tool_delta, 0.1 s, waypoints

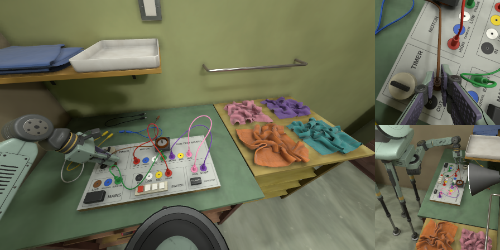R -308 446 276, 37 90 22, 51 0 -86, 12. Base. Camera 512, 0 69 73, 100 0 0

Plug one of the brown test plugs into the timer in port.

R495501498502513501488 B500500500
